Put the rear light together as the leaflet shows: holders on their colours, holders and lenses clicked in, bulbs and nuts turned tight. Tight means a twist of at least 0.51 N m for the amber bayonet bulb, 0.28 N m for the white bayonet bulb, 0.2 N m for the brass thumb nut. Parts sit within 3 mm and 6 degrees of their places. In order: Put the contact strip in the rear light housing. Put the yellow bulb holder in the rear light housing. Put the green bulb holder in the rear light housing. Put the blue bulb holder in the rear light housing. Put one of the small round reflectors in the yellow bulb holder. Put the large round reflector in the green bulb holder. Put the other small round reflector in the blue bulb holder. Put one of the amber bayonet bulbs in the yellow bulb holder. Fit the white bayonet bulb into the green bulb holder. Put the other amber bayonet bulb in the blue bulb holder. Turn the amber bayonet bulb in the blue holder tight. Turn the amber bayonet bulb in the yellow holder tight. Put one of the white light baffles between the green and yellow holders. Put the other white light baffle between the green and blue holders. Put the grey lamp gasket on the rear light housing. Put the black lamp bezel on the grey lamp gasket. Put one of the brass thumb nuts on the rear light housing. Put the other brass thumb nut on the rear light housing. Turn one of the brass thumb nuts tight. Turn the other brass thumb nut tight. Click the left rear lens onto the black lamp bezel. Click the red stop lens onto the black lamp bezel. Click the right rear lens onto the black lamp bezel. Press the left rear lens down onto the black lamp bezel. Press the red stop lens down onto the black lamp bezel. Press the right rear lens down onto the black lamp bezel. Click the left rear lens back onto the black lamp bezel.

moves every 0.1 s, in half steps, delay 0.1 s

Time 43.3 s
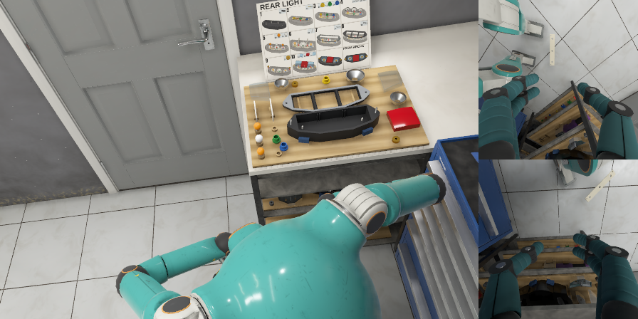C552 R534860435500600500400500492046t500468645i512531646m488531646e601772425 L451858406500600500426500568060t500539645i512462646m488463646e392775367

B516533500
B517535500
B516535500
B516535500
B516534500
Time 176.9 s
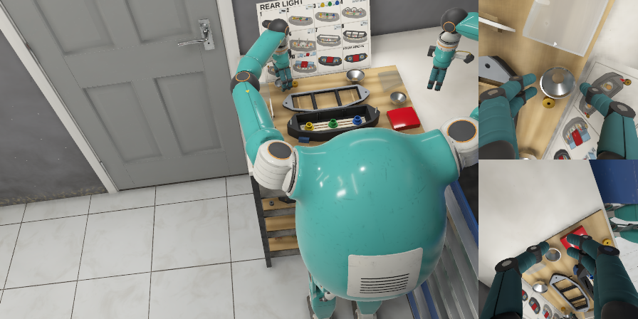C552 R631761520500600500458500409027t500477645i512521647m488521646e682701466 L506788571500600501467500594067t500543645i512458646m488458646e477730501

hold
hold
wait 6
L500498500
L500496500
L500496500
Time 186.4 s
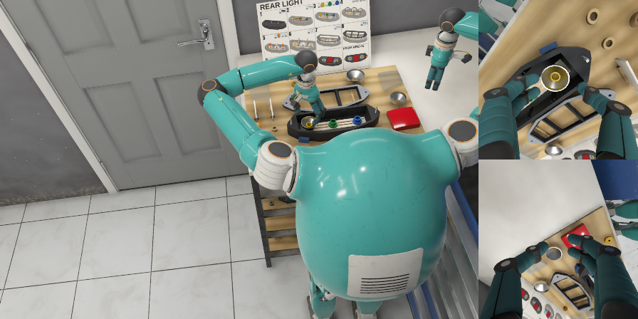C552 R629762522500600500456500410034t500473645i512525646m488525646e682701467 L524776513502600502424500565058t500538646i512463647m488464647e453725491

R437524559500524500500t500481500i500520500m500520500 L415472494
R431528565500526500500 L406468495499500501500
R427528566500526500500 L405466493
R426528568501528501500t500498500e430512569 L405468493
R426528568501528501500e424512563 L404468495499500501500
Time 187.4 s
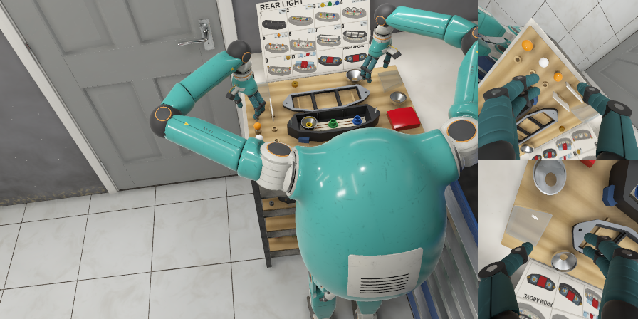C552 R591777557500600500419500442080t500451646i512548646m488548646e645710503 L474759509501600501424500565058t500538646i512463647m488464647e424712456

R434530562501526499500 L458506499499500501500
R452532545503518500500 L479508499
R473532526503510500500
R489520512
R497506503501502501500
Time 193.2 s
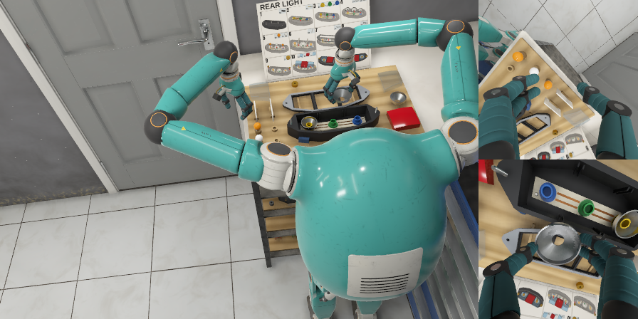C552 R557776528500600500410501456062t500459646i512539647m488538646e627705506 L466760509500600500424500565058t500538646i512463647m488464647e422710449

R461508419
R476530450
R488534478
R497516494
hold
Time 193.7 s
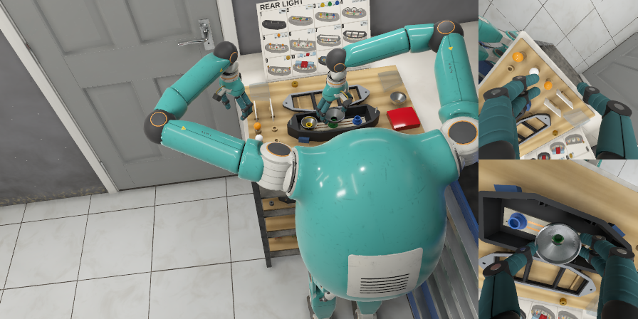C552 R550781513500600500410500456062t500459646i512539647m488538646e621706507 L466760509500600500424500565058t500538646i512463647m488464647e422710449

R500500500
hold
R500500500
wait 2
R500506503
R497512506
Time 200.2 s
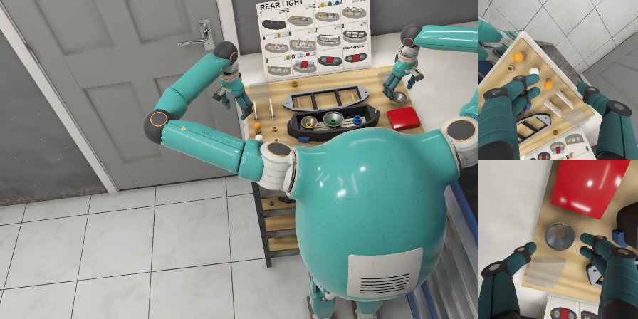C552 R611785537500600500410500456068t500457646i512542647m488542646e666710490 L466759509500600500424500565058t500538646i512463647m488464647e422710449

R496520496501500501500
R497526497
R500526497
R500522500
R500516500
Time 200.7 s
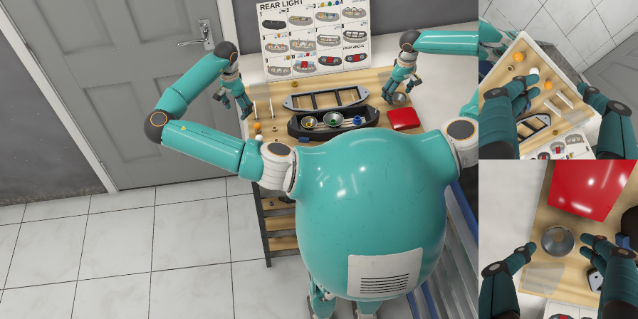C552 R610790536500600500410500456068t500457646i512542647m488542646e666712490 L466759509500600500424500565058t500538646i512463647m488464647e422710449

hold
R500502500
hold
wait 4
Rt500508500i500492500m500492500
Rt500503500i500497500m500497500
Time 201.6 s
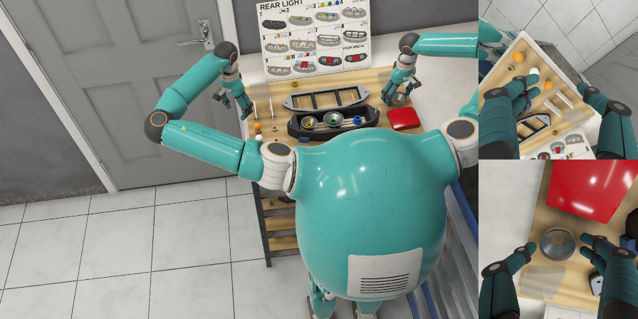C552 R610792537500600501410500456068t500457646i512541647m488542646e665713491 L466759509500600500424500565058t500538646i512463647m488464647e422710449

Rt500515498i500488499m500488499
Rt500505500i500495500m500495500
Rt500505500i500495500m500495500
Rt500506500i500495500m500496500
Rt500516496i500488498m500489498
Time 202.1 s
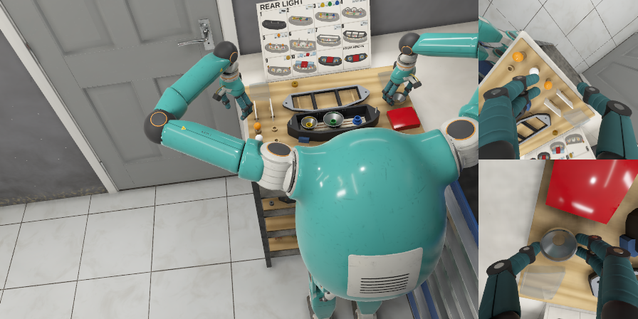C552 R610792537500600501410500456051t500466646i512534647m488533646e665713491 L466759509500600500424500565058t500538646i512463647m488464647e422710449

Rt500525492i500482495m500483496
Rt500521493i500483496m500484496
Rt500519495m500484497
Rt500517496i500485497m500486497
Rt500516496i500486497m500487497
Rt500515497i500487498m500488498
R500490500t500514497i500488498m500489498
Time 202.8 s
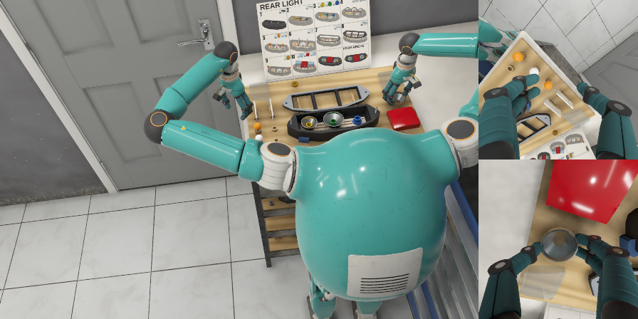C552 R610792537500600501410500456047t500468645i512533646m488532646e665713491 L466759509500600500424500565058t500538646i512463647m488464647e422710449

R500470500e498480496
R500450500t500513497m500490498
R500438500i500489498
R491436495499498499500
R477436487500494500500
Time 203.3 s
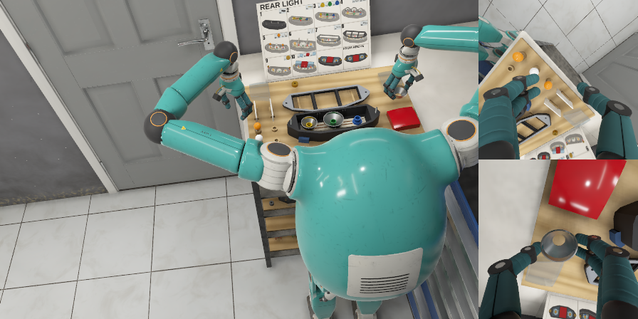C552 R610782536500600501410500456048t500468645i512533647m488532646e666708489 L466759509500600500424500565058t500538646i512463647m488464647e422710449

R455450475500488500500
R432474461499482499500e472484518
R416492455499476499500e458486527
R413500452500474500500e453490530
R413500452500476500500
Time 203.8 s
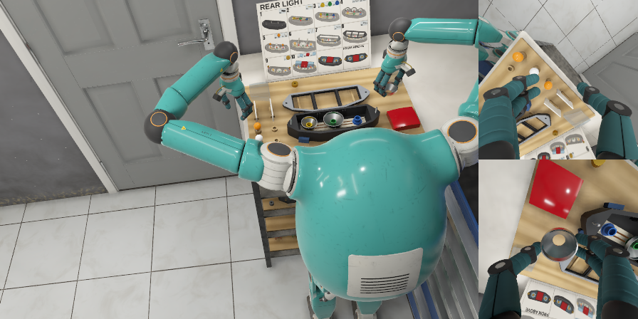C552 R596772528500600500417500444048t500468645i512533647m488532646e660703492 L466760509500600500424500565058t500538646i512463647m488464647e422710449

R413502452499476501500
R419508455499478501500
R431524460500480500500
R450538472500486500500
R474546487e478518515
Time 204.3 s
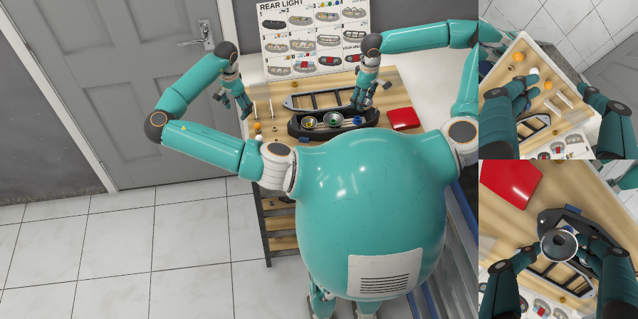C552 R574774516501600501431501427048t500468645i512533647m488532646e645703501 L466759509500600500424500565058t500538646i512463647m488464647e422710449

R493538496499498501500e492514506
R501518499
hold
hold
hold
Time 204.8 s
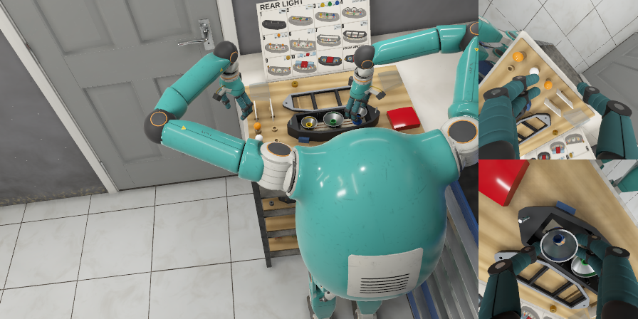C552 R571781514500600500434500425048t500468645i512533647m488532646e642706503 L466759509500600500424500565058t500538646i512463647m488464647e422710449

hold
R500506503
R500512506
R499516504
R500514503
R500514500501500501500
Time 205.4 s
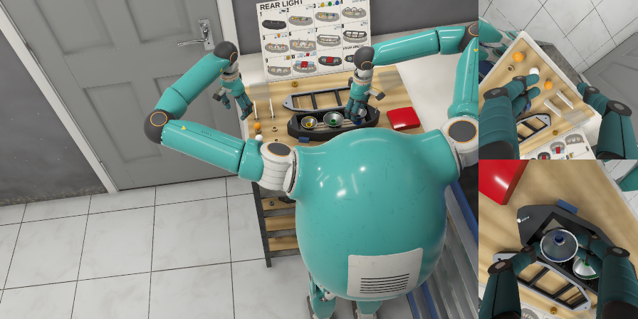C552 R571784515500600500434500425048t500468645i512533647m488532646e642708503 L466759509500600500424500565058t500538646i512463647m488464647e422710449

R500516500
R501516499
R500516500
R500510500
hold
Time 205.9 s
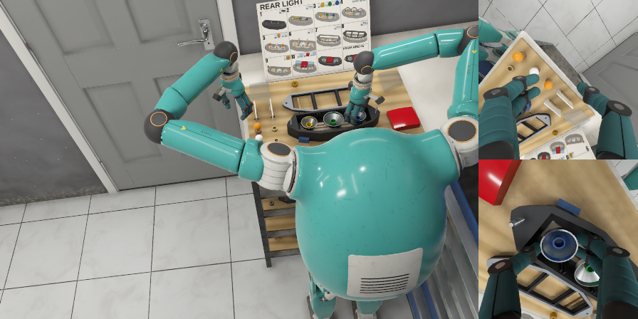C552 R571788515499600500434500425048t500468645i512533647m488532646e642710504 L466759509500600500424500565058t500538646i512463647m488464647e422710449

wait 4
Rt500507499i500494499m500495499
Rt500501500i500499500m500499500
Rt500498500i500502500m500501500
Rt500497500i500503500m500503500
Rt500497500i500504500m500504500
Rt500497500i500503500m500503500
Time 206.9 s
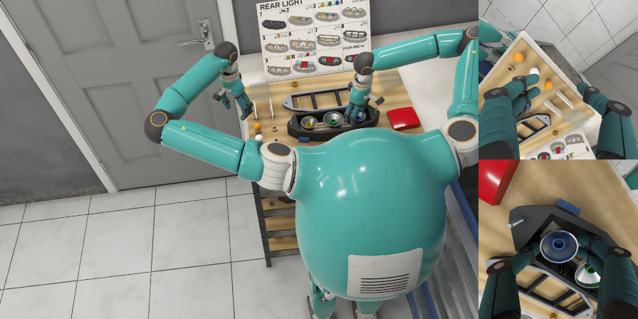C552 R571788515499600500434500425052t500465645i512535647m488535646e642710504 L466759509500600500424500565058t500538646i512463647m488464647e422710449

Rt500497500i500501500
Rt500497500
Rt500497500
Rt500496500
hold
hold
Rt500496500
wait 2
R500482503t500496500
R500466503
R500458503
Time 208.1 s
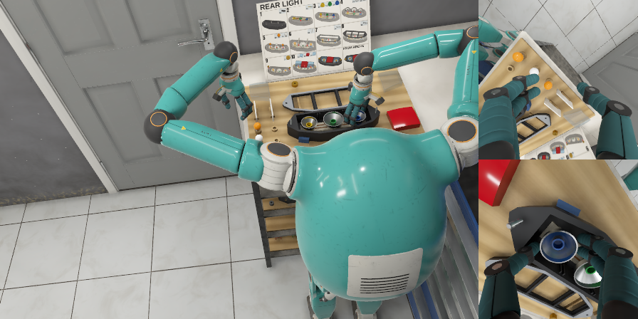C552 R571787515500600500434500425057t500463645i512537646m488537646e642710503 L466759509500600500424500565058t500538646i512463647m488464647e422710449

R501462501
R500476500t500501500
R500492500
hold
R500500500
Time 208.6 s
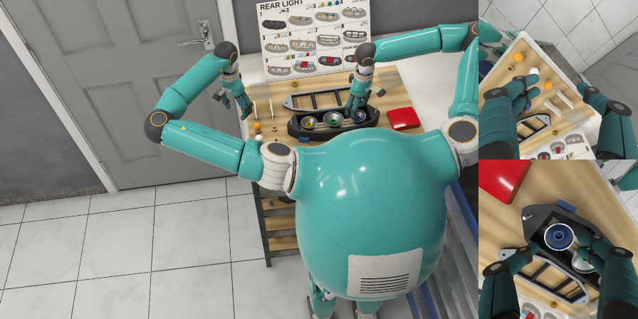C552 R571779515499600501434500425059t500461645i512537646m488537646e643706502 L466759509500600500424500565058t500538646i512463647m488464647e422710449

hold
hold
R521492501 L511514505t500491500i500508500m500508500
R544484503e538484480 L524528509t500496499i500502500m500502500
R568478506 L539542514t500485496i500511498m500511498
R584472507 L549552518t500494500i500505500m500505500
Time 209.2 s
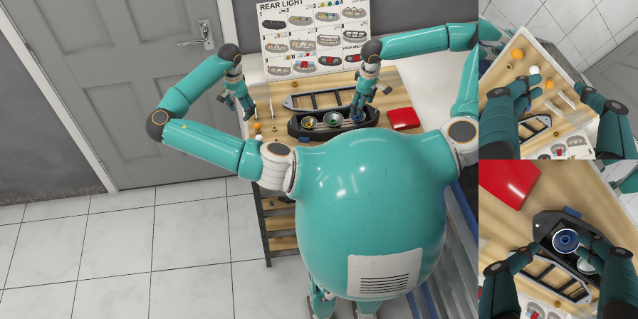C552 R577777516499600500434500425059t500461645i512537646m488537646e647704500 L470764510500600500424500565049t500533645i512467647m488467647e423711452

R594466508 L552556521
R595466507 L547556520t500499502i500503501m500503501
R596466508500500497500e564484440 L534552513t500490497i500508498m500508498
R596468508 L519542506t500499500i500503500m500502500
R596466508 L506522503
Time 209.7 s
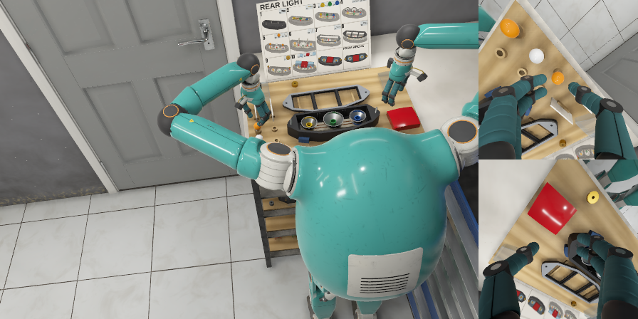C552 R603768518500600500434500425059t500461645i512537646m488537646e667701486 L481778515500600500424500565029t500522644i512476646m488476646e427720463

R594466508 Lm500498501
R592468507 L500500500
R588472508
R568488506
R543506504
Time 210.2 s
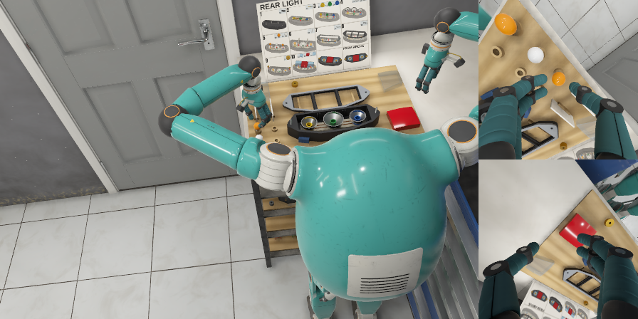C552 R628759520499600500434500425059t500461645i512537646m488537646e680700469 L482780515500600500424500565034t500526646i512475646m488475646e427721464

R520508502
hold
hold
hold
hold
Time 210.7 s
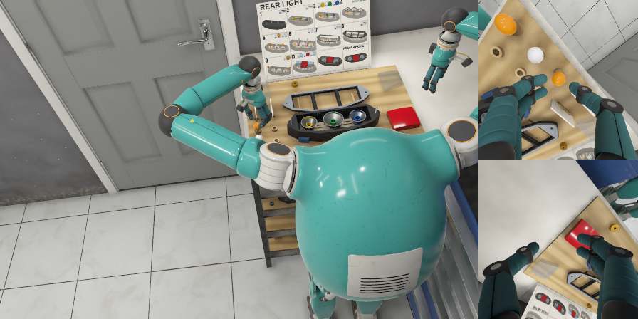C552 R632761520500600500434500425059t500461645i512537646m488537646e682701466 L482780515500600500424500565034t500526646i512475646m488475646e427721464

L497512503
L493526504
L494530503
L497524500
L500514500
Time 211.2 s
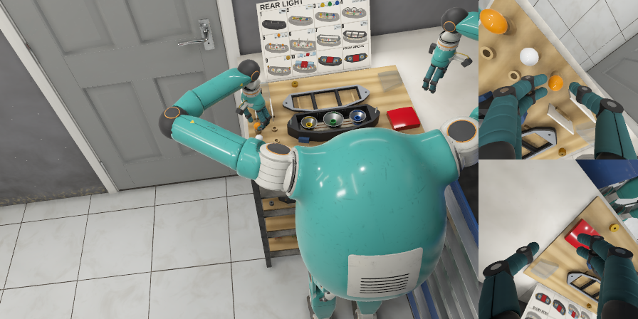C552 R632761520500600500434500425059t500461645i512537646m488537646e682701466 L481785516500600500424500565034t500526646i512475646m488475646e427723464

hold
hold
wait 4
L503500497
L504500496
hold
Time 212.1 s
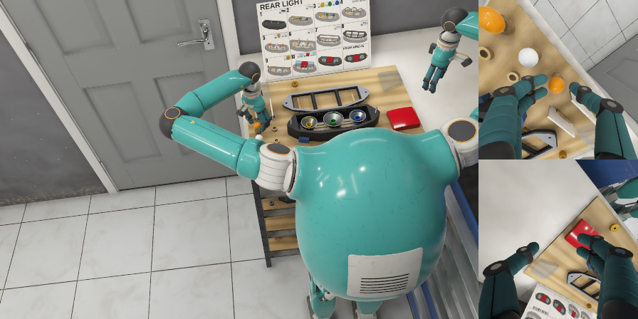C552 R632761520500600500434500425059t500461645i512537646m488537646e682701466 L481786516500600500424500565034t500526646i512475646m488475646e427724464

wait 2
Lt500492500i500508500m500508500
Lt500496499i500502500m500502500
Lt500485495i500511497m500511497
Lt500495500i500505500m500505500
hold
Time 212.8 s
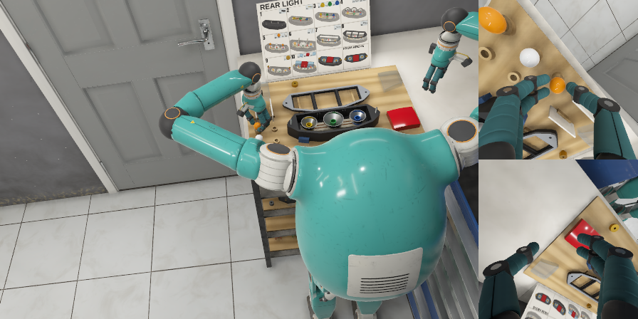C552 R632761520500600500434500425059t500461645i512537646m488537646e682701466 L481786516500600500424500565022t500519644i512480646m488480646e427724464

Lt500500501i500501500m500501500
Lt500486493i500510496m500510496
Lt500475486i500518492m500518492
Lt500478488i500516493m500516493
Lt500479490i500517493m500518493
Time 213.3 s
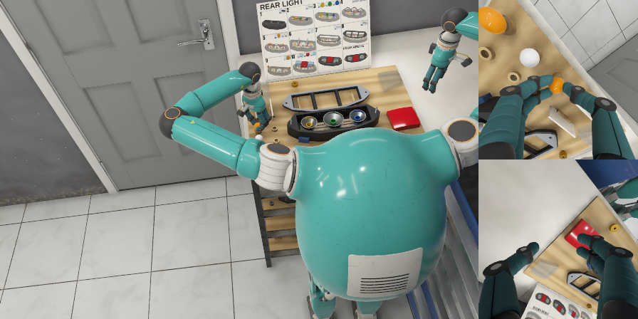C552 R632761520500600500434500425059t500461645i512537646m488537646e682701466 L481786516500600500424500565012t500514643i512484645m488484645e427724464

Lt500480490
Li500518493
hold
L500492500
L500480500t500481491i500517493m500517493
L500464500
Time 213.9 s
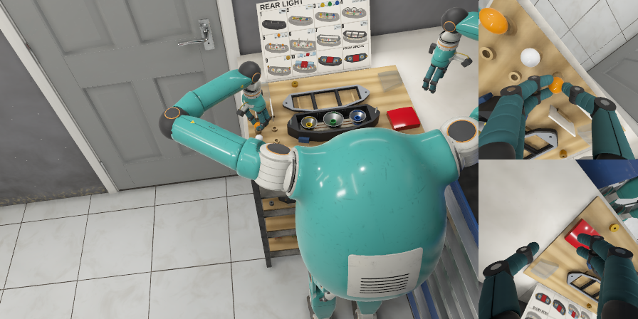C552 R632761520500600500434500425059t500461645i512537646m488537646e682701466 L481785515500600500424500565012t500513643i512485646m488484646e427724464

L500452500
L500444500t500482492i500515494m500516494
L501436501
L517438499t500483492
L542446499i500514494m500515494e519478526
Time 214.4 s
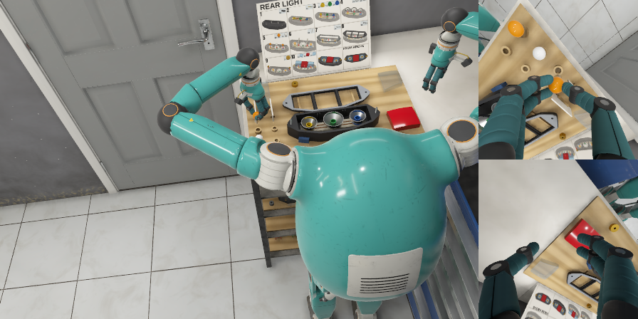C552 R632761520500600500434500425059t500461645i512537646m488537646e682701466 L482770515500600500424500565012t500513644i512485646m488484646e427718464

L568462498t500484493i500513495
L588482494t500485493m500514495
L596496494500502500500m500513495
L597500495i500512495
R500500500 L597502495
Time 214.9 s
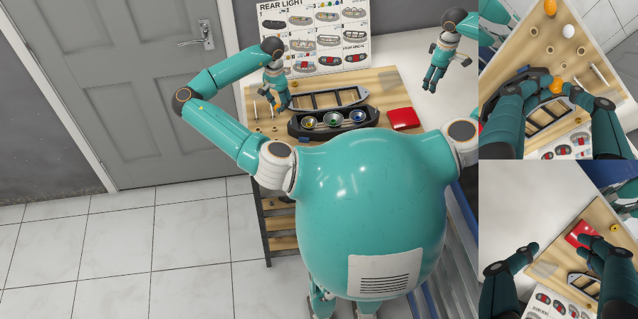C552 R632761520500600500434500425059t500461645i512537646m488537646e682701466 L503763514500600500425500566012t500514644i512485646m488484646e437716476

L597504495500500500500t500486494i500512496
L585518494
L565538495
L538550497i500511496
L516552498t500486494m500512496
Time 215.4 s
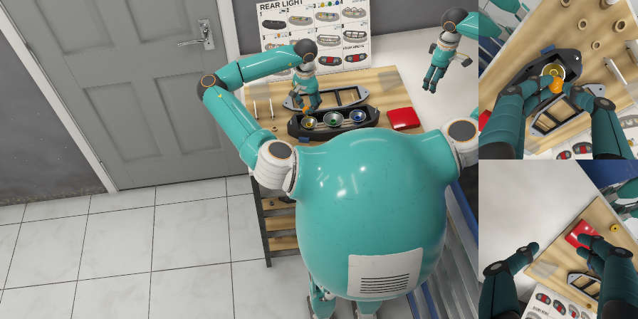C552 R632761520500600500434500425059t500461645i512537646m488537646e682701466 L525769513500600500425500566012t500514644i512485646m488484646e454720491

L504538498
L500516500
L500504500t500487494i500510496m500511495
Lt500488495m500511496
Lm500510496
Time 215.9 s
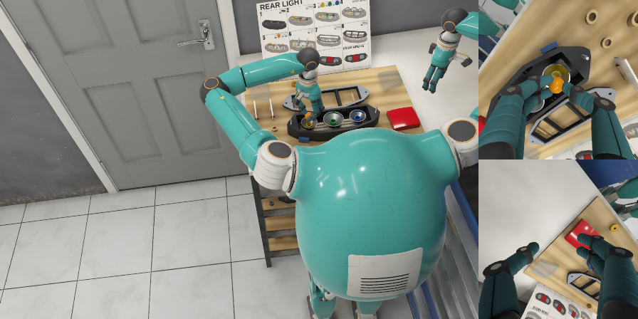C552 R632761520500600500434500425059t500461645i512537646m488537646e682701466 L527776513500600500425500566012t500514644i512485646m488484646e455724492

hold
hold
L501506499
L503514500497500500500
L503516500
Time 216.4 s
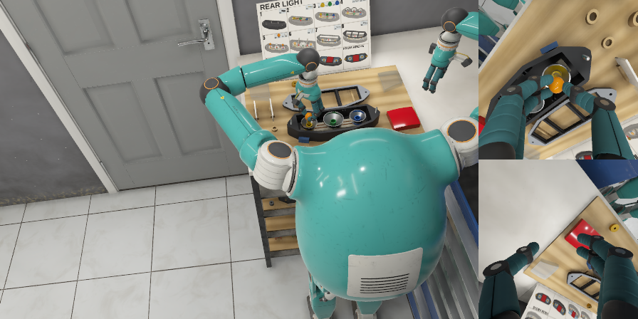C552 R632761520500600500434500425059t500461645i512537646m488537646e682701466 L527777513500600500425500566012t500514644i512485646m488484646e455724492

L503512500
L501510499
L500508500
hold
L500502500i500509497
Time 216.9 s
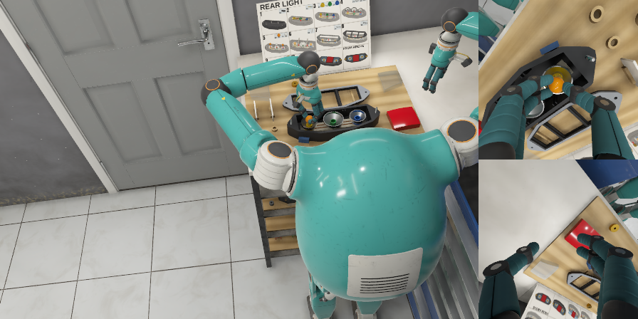C552 R632761520500600500434500425059t500461645i512537646m488537646e682701466 L527780513500600499425501566012t500514644i512485646m488484646e455726493

hold
hold
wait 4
L500506500
L500510500t500488495
L500510500
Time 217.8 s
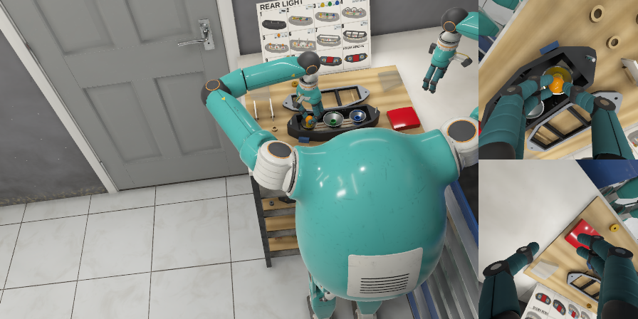C552 R632761520500600500434500425059t500461645i512537646m488537646e682701466 L527780513500600499425501566013t500514644i512485646m488484646e455727493

L500508500
L500510500m500509497
L500512500
L500512500
hold
hold
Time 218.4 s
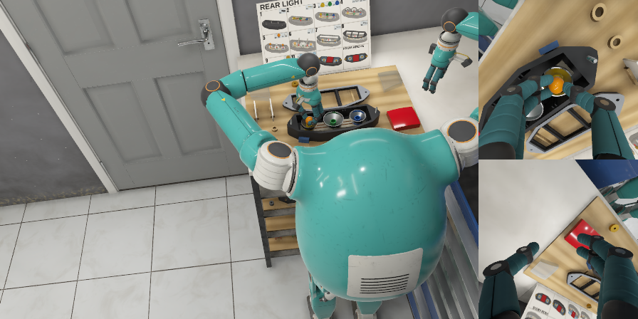C552 R632761520500600500434500425059t500461645i512537646m488537646e682701466 L527781513500600499425501566012t500514644i512485646m488485646e455727492

R483500503497516497500t500492500i500509500m500509500e488494519 Lt500479489i500516494m500516494
R463502504493536493500t500483500i500517500m500518500e473492541 Lt500472483i500522490m500523490
R444504505487554491500t500479500i500524500m500524500e459490558 L500512500t500471482m500523489
R431504507484570491500t500473500i500525500m500527500 L500514500500506500500i500524489m500524489
R424504508481576491500t500477500m500522500 L501514499500534500500e503500500
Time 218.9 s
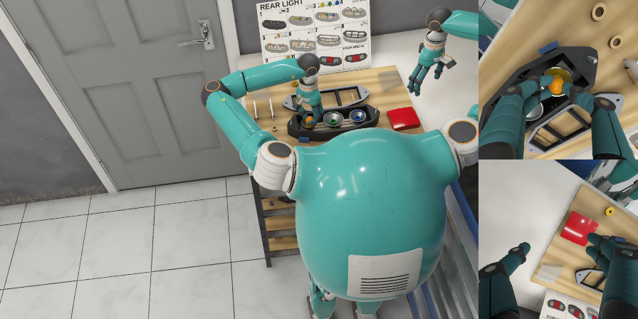C552 R622762520504600492414500450096t500444645i512556647m488556647e677700474 L527782513500600499425501566011t500513643i512485646m488485645e455728493

R424504508480578495500t500486500i500514500 L501512499500566500500
R425506507480578498500t500494500 L501512499499580501500
R425508507477580501500t500499500i500504500 L501512499499584501500
R425506507479580505500e467506529 L501512499499584499500
R424506505479578508500e475504521 L501512499499584499500
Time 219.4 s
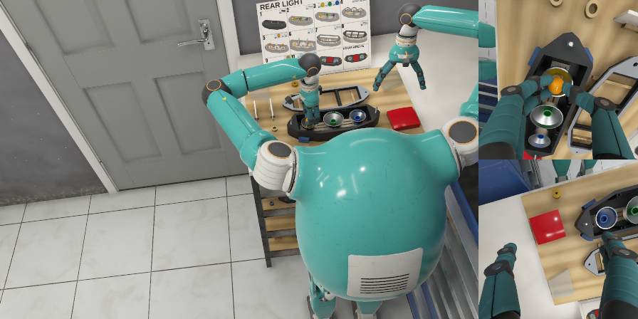C552 R601763522494596472402500522126t500425646i512574647m488574647e662700489 L527782513499600499479501598011t500513643i512485646m488484646e456727493

R425506504482578511500e486506512 L500510497500584500500
R428506504483578512500e500508503 L500510497500578500500
R428506504485578516500e508506497 L499510499500550500500
R427506502485580519500e514502491
R427504502489580520500
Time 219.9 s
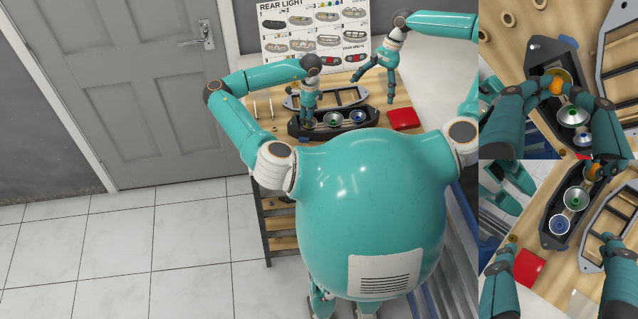C552 R580765523462588473443501582126t500425646i512574647m488574647e659702493 L528782513499600500539501592011t500513643i512485646m488484646e456728493

R427506502494580521500
R429510500496574521500
R432510499501570520500e491464492
R435518502501558517500e468450503
R439528503503544514500e438442513
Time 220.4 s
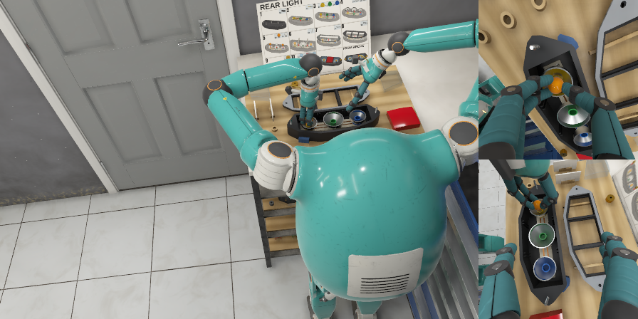C552 R560767524438578505509500600126t500425646i512574647m488574647e660698490 L528782513499600500539501592011t500513643i512485646m488484646e456727493

R448536503503528508500e421446520
R459536503502514504500e426466521
R469538507500506503500e447492522
R475536507e468516522
R478536506e485538525
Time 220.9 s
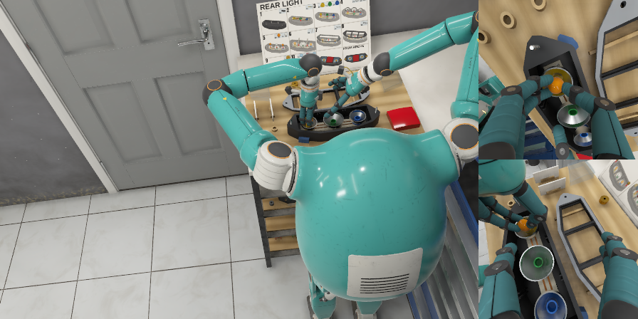C552 R548777526436574518528500596126t500425646i512574647m488574647e642688495 L528782513499600500539501592011t500513643i512485646m488484646e456727493

R479532508e492544523
R485524508
hold
hold
hold
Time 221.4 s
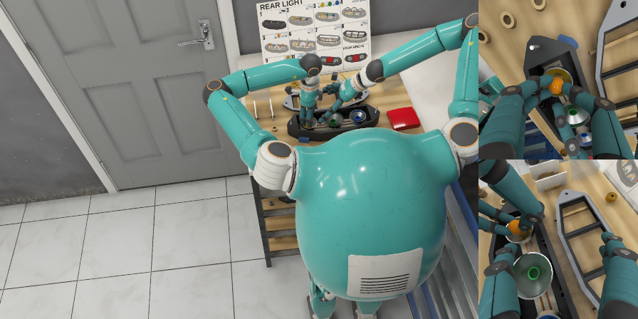C552 R544783527436574518528500596126t500425646i512574647m488574647e639696500 L528782513499600500539501592011t500513643i512485646m488484646e456727493

R499500501
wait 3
R496506502 L499512499
R492510503499502499500 L499514499
R490512505500502497500 L499518499t500472484m500525488
R492512503
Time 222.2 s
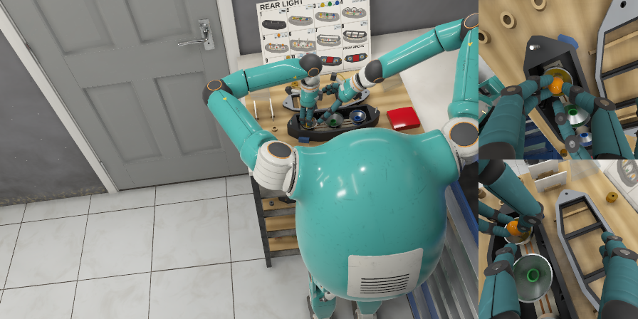C552 R543784527436575519528500596126t500425646i512574647m488574647e639697501 L528782513499600500539501592011t500513643i512485646m488484646e456727493

R494512503 L499520499
R496510504
R496512504
R496512504t500502501
R496510504
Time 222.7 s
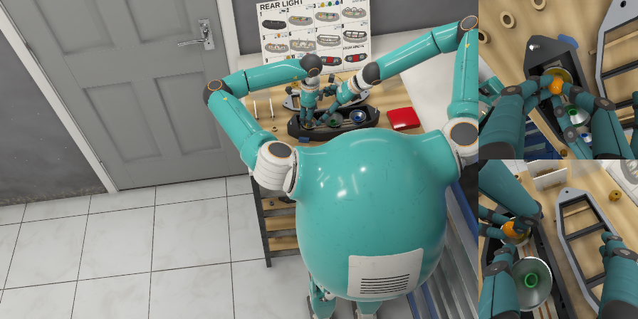C552 R542786527436575518528501596126t500422644i512574647m488574647e637699502 L528782513499600500539500592011t500513643i512485646m488484646e456727493

Rt500505502
R495506506
Rt500507503
R496500507
R495502509t500508503 L499520499
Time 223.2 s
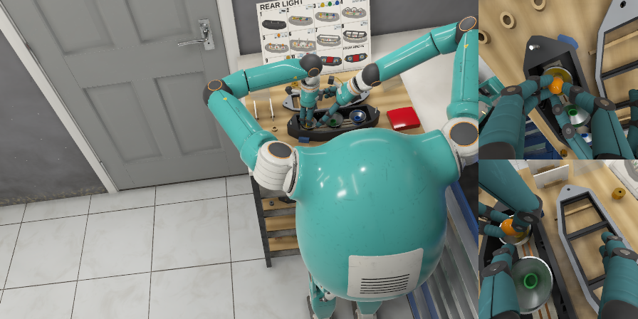C552 R542787527436575518527501596126t500422644i512574647m488574647e637700503 L528782513499600500539501592011t500513643i512485646m488484645e456728493

R495506509t500508503 L500522500
R495508509t500509504
R492508509 L500524497
Rt500509504
Rt500510504
